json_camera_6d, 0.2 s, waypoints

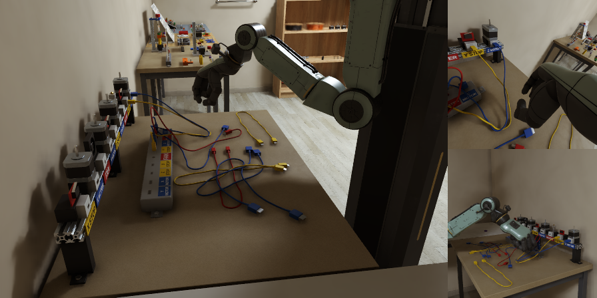R -67 -138 1113, -25 94 24, -56 -34 76, 6, tips 22 38 129, 24 75 131, 8 53 89, -13 48 80. Base. Camera 434, -1 -90 -43
{"arm": {"position": [-0.067, -0.138, 1.113], "rotation": [-0.791, -0.061, -0.608, -0.556, -0.341, 0.758], "gripper": 0.006, "thumb": [0.022, 0.038, 0.129], "index": [0.024, 0.075, 0.131], "middle": [0.008, 0.053, 0.089], "ring": [-0.013, 0.048, 0.080]}, "base": [0.000, 0.000, 0.000]}

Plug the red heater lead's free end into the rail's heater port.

{"arm": {"position": [-0.019, -0.112, 1.114], "rotation": [-0.712, -0.030, -0.702, -0.663, -0.303, 0.685], "gripper": 0.006, "thumb": [0.022, 0.038, 0.129], "index": [0.024, 0.075, 0.131], "middle": [0.008, 0.053, 0.089], "ring": [-0.013, 0.048, 0.080]}, "base": [0.000, 0.000, 0.000]}
